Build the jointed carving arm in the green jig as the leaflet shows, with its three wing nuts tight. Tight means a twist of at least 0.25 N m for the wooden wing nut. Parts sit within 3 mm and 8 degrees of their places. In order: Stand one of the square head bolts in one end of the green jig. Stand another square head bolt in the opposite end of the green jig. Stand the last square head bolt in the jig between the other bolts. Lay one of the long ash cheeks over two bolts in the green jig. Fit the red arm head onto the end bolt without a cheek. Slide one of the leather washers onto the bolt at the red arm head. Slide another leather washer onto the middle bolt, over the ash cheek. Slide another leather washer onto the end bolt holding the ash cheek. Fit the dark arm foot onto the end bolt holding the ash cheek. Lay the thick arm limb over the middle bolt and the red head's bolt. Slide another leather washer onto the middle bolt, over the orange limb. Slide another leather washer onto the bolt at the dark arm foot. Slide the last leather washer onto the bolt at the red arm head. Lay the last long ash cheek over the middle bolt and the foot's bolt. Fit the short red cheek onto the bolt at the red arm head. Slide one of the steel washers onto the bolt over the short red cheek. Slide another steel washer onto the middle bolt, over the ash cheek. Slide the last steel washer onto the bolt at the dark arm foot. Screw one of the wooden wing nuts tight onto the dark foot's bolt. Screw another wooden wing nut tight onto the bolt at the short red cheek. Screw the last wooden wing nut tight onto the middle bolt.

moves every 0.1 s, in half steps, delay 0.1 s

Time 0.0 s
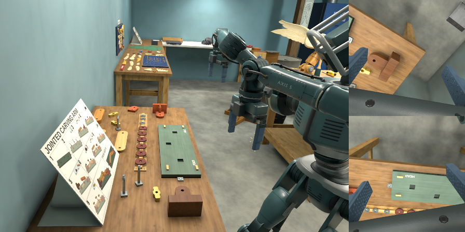C522 R559581585500600501542501409110e558531510 L561592433500600501542501409110e609547376

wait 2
R501500502
R505502504502500499500
R507502507503500498500e492510503
R510502508503500498500e488516503
R512504511504500495500e488518503
R516504513505502494500e486520505
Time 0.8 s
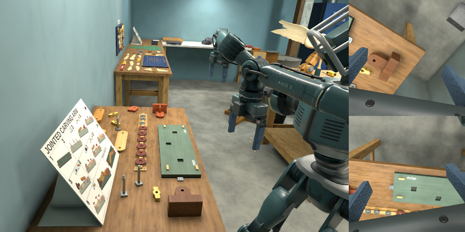C522 R561582587502600503542502409110e556534511 L561592433500600501542501409110e609547376

R517502515508502494500e485526506
R521500517508500494500e483530507
R525500519509500492500e481532508
R528500520510500490500e480536509
R529496521512500489500e480542509
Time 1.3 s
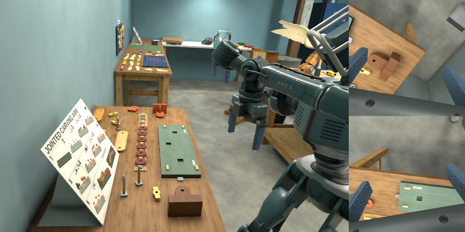C522 R567582591508599511542506409110e551542512 L561592433500600501542501409110e609546376

R530492523514500488500e479546512
R533490524515498487500e480548514
R536486524517498486500e481552515
R536480521519498485500e482556517
R536474521520498484500e484560518
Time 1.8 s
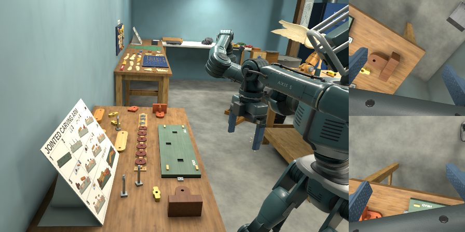C522 R576579597519595525544514411110e546555516 L561592433500600501542501409110e609547376

R536470521521496481500e486562522
R535464520524494479500e489568527
R533456516525492476500e492570527
R530450511526492475500e496570529
R526444506527492472500e501570533
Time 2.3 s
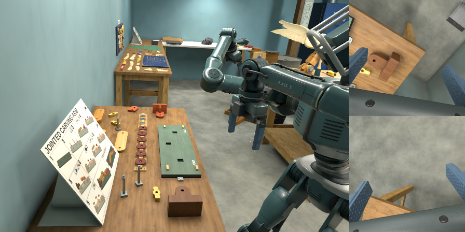C522 R585569602535582546553523418110e544573523 L561592433500600501542501409110e609546376

R521440503527490469500e505574535
R512434497530488465500e511574541
R505430489530486463500e515572540
R498428482531486460500e520568540
R488426475532486454500e526566545
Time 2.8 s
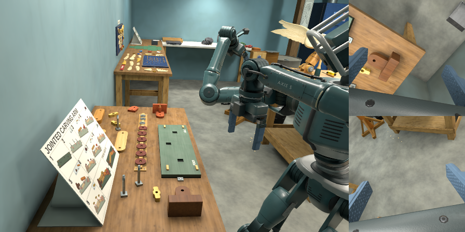C522 R588552601550551570570525433110e547593534 L561592433500600501542501409110e609547376

R475426466532486451500e532566551
R464430457532484447500e537560550
R455434448532486444500e540554552
R446442438532488440500e545550556
R439452428532494437500e549544558
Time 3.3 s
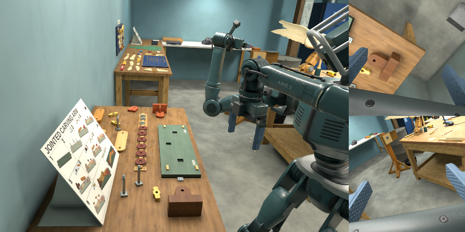C522 R578533589552501586585504448110e557608548 L561592433500600501542501409110e609547376

R438462419535500435500e552536559
R438472409539508437500e555530559
R441484395545516438500e558520560
R448498381551526443500e558512560
R457512362561536451500e557502558
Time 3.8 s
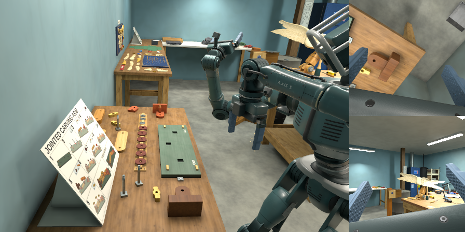C522 R562526563540442571574475438110e572615564 L561592433500600501542501409110e609547376

R471526343571544466500
R490538340578544486500
R507544350577538506500e526482531
R517546365571528519500e509488513
R520552373567520527500e495490503
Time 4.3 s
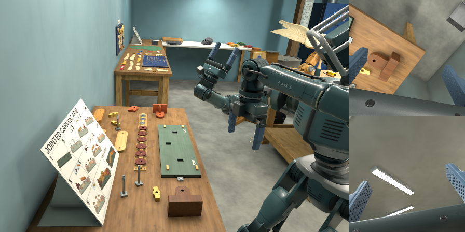C522 R558536524543410504543517411110e581613574 L561592433500600501542501409110e609546376

R522558379566512530500e486488497
R519560386567506532500e478486493
R514566389569502530500e472486488
R507574393571500526500e467484484
R501582398573500523500e466482482
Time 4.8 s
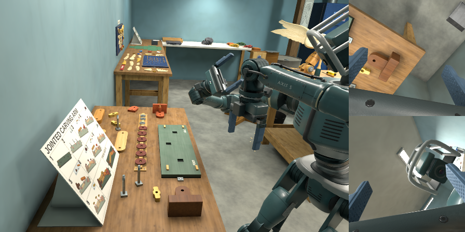C522 R563553492563439452525575438110e575610572 L561592433500600501542501409110e609547376

R495586404574502520500e464478479
R488590411574504517500e461472478
R476592419576510516500e461468478
R465592432576514516500
R458588442573518515500
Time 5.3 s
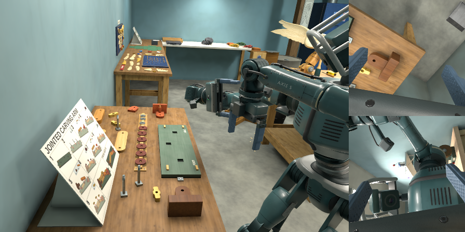C522 R561578468567494426510599501110e565603566 L561592433500600501542501409110e609547376

R456582453569522513500
R458572466564522509500e470458481
R464560479558522507500e473456482
R471550486554520504500e476458482
R478544493550518502500e478454486
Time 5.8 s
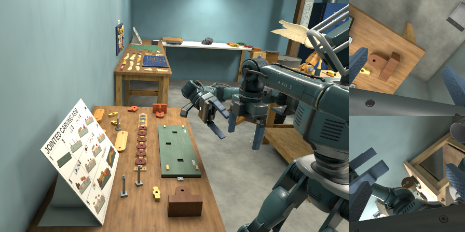C522 R551599459553546428507582557110e557592560 L561592433500600501542501409110e609546376

R483538500549518501500e480454485
R486532507546520500500e485454488
R486528512543520500500e488456489
R485524517542522501500e489458488
R485522520540522502500e492458491
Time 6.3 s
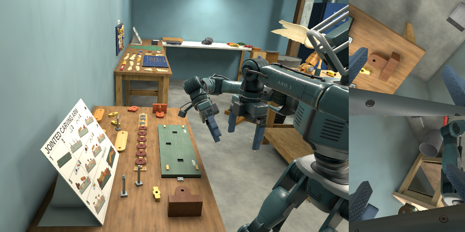C522 R546608461541574447519550585110e553580557 L561592433500600501542501409110e609546376

R481520522537524504500e493458493
R478516525535524505500e497458492
R476512529533524506500e498458494
R474510530530526509500e502464499
R474506530527526508500e502462496
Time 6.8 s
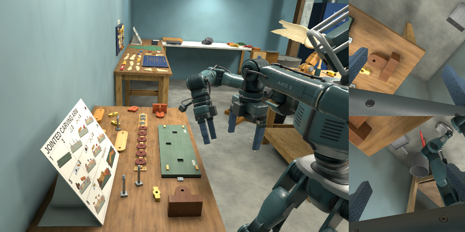C522 R540613468527590467538521590110e553569555 L561592433500600501542501409110e609547376

R475504531524526508500e503464498
R475502531523526509500e504468499
R475500531521524510500e504472499
R477498530520522508500e504470495
R478496527517520508500e505472497
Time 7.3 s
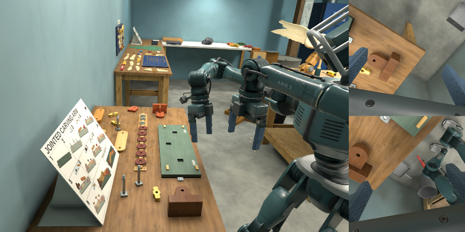C522 R534613476513598484558506581110e554560555 L561592433500600501542501409110e609547376

R479496526516520509500e506478501
R482496527513518508500e506482501
R484494523510516508500e506482501
R485496520510514508500e506484501
R488496518509512506500e504486499
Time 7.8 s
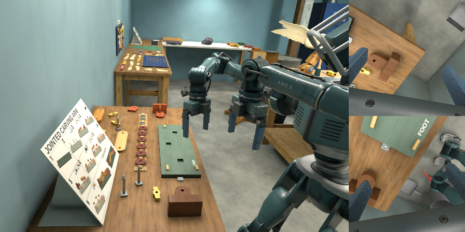C522 R528612483504600495571501571110e555555555 L561592433500600501542501409110e609547376

R490496514508510504500e503490501
R492496510505508504500e503492501
R496498508504506502500e503494501
R498498504
R498500501
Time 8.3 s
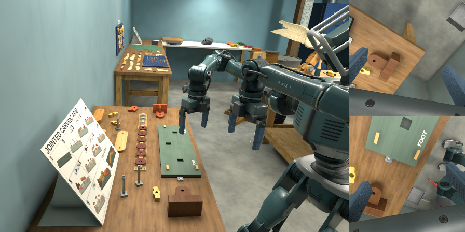C522 R526611486500600500576500565110e556553555 L561592433500600501542501409110e609547376

R500500500
hold
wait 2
B501498499
B501495499
B502492498
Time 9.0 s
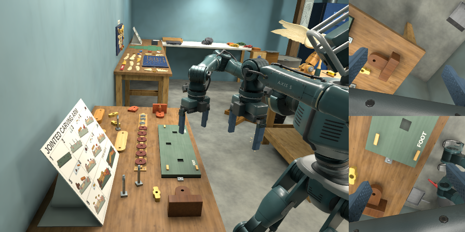C522 R526611487500600500576500565110e556553556 L560592434500600501542501409110e608547377

B502490498
B503487497
B504485496
B504483495
B505480495
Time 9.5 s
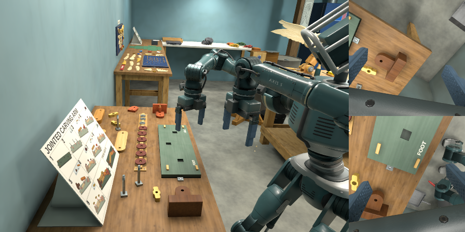C522 R522611494500600500577500564110e552553563 L555592440500600501541501409110e602547384

B505478494
B506476494
B506474493
B507471493
B507469492
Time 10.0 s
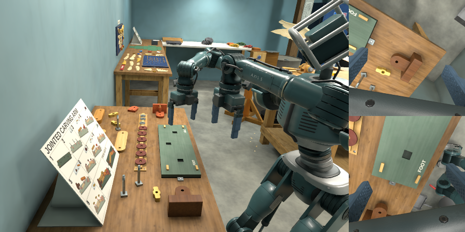C522 R514611508500600500578500562110e546553577 L547592453500600501538501408110e591547396

B508468492
B508467492
B508466491
B509464490
B509463490
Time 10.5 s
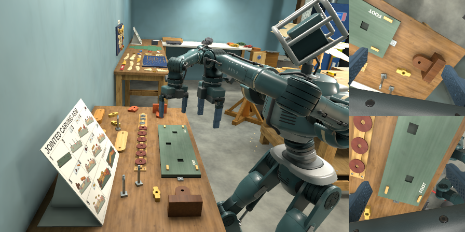C522 R504611527500600500580500560110e538553596 L535592471500600501535501406110e577547413

B509462491
B509461491
B509460490
B509460489
B510460489
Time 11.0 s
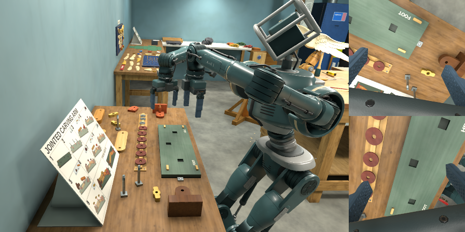C522 R493611550500600500583500556110e529553617 L521592493500600501532501405110e562547434

B510460490
B510461490
B509461490
B509461490
B509461490
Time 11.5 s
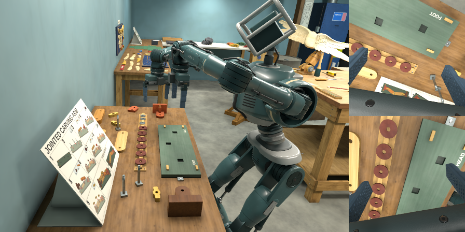C522 R481611576500600500585500553110e521553640 L507592518500600501528501404110e546547455

B509462490
B509463491
B508465491
B508466491
B508467491
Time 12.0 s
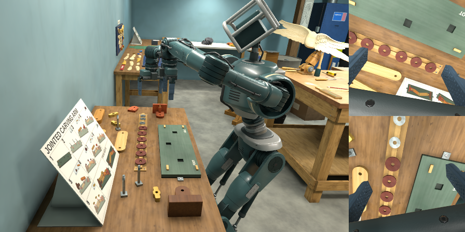C522 R473611596500600500587500550110e515553661 L497592538500600501525501403110e533547475

B508469492
B507471493
B506472493
B506474493
B506477494
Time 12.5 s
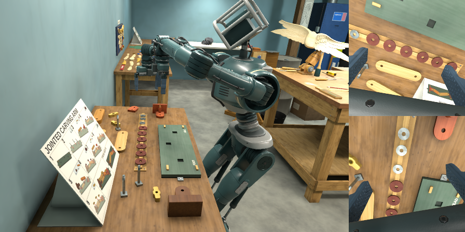C522 R467611615500600500588500548110e510553678 L489592556500600501522501402110e524547492

B505479495
B505481495
B504484496
B503486497
B503488497
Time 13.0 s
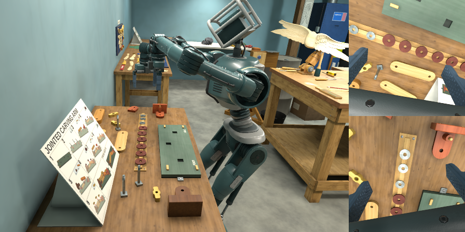C522 R463611627500600500589500546110e507553688 L484592567500600501520501402110e518547502

B502491497
B502494498
B501497499
hold
hold
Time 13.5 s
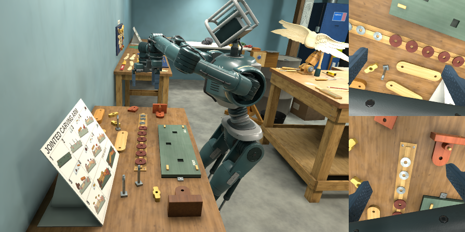C522 R461611631500600500589500545110e507553691 L482592572500600501519501402110e516547505

R491508480500500500460 L513506477
R478518457500500500460 L528516449
R465528434502500499460 L540522424
R458534420500500500460 L547526412
R455538417500500500460 L551526407e552516409
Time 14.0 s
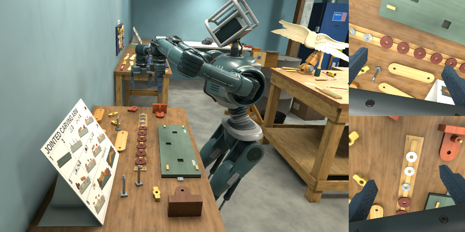C522 R456616621501600501589499545083e497553679 L489595559500600501519501402110e522550489

R455538417500500500460 L552528406
R454536415500500500466 L552528406
R454536415 L552528406
R454536415 L552526406
R455536417 L552526406499498498500
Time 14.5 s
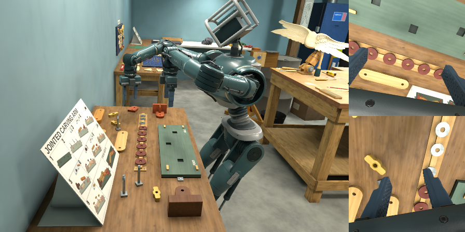C522 R443626598501600501589498545038e487559654 L503603534500600501519501402110e541557466

R456536421 L552528406
R459534429501500502500 L551528407e604532446
R468524446 L552526406e612532455
R481514465 L552526406e614536466
R490506485 L552528406e617540476
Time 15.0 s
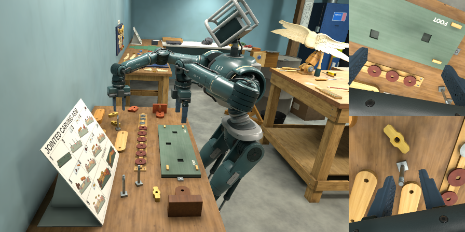C522 R434634579501600502589498545036e485568631 L518610509500600501520501402110e571567453

L552528406e617538488
L552528406
L551526407
L550526410
L547524417
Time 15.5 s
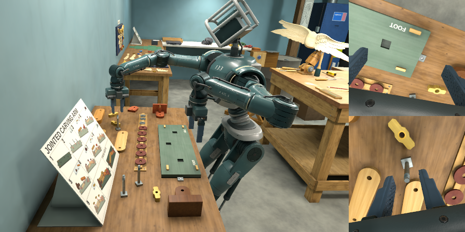C522 R433634578500600502589499545036e485568631 L533619481500600501520501402110e602577453

R500500500 L537520436
L522512458
L510506479
hold
hold
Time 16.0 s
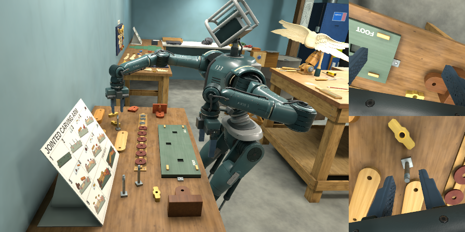C522 R433634578500600501589499545036e485568631 L539622471500600500520500402110e612579456

hold
hold
R502514489500502500484
R505528479
R504538485
R501542494
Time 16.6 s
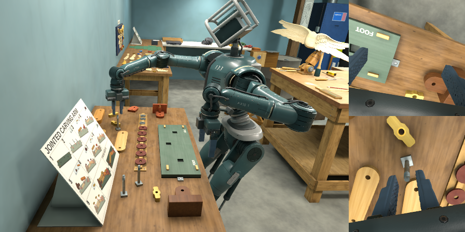C522 R434638576500600502589499545020e485571628 L539622471500600500520500402110e611579456

R500538500
R500528500500500500480
R500514500
hold
hold
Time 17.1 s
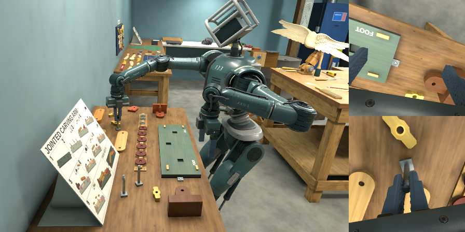C522 R434645575500600502589499545010e485574627 L539622471500600500520500402110e611579456

R501498502
R507478500500496500500
R518454498502492499500
R550444495503478498500
R585452490504464495500
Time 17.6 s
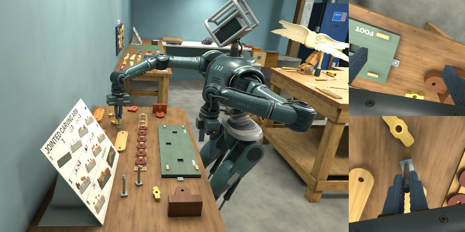C522 R437639575501600502587498549009e485568631 L539622471500600500520500402110e611579456

R604472490504454495500
R611492489503452493500e502470528
R613504488504452492500
R614506490504450492500
R616506489503450491500
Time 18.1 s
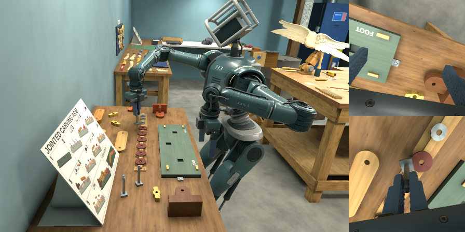C522 R465635572504600507559492580009e485561638 L539622471500600500520500402110e611579456

R613506488502452489500
R613506488502452489500
R613506488503450491500
R609506489502452492500
R601506489500458490500
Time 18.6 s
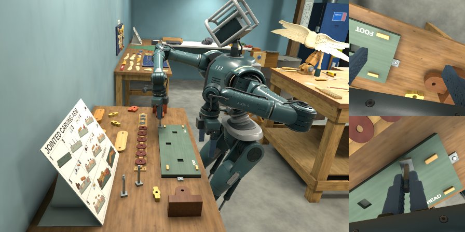C522 R496636570508599512516486598009e486560634 L539622471500600500520500402110e611579456

R578504493500468490500
R551502497500478493500
R525500498501488497500
hold
hold
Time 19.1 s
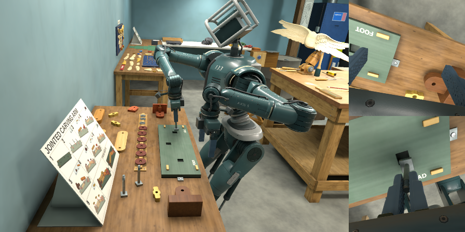C522 R511637568511598515492486599009e486561629 L539622471500600500520500402110e611579456

hold
hold
hold
R493512497
R488520496498502501500
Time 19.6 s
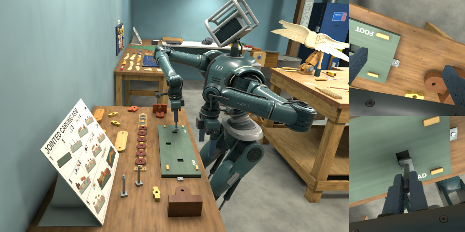C522 R510638568511598515493486599009e486562629 L539622471500600500520500402110e611579456

R491518497
R493510497
hold
R498500497
R499502498
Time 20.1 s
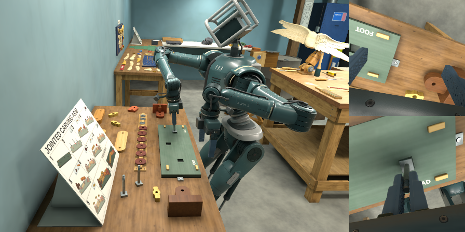C522 R509641567511598514493486599009e486564629 L539622471500600500520500402110e611579456

R500504500
R501506502495500503500
R502506503490500507500
R505504507487500509500e501484519
R506504505486500512500e501484516
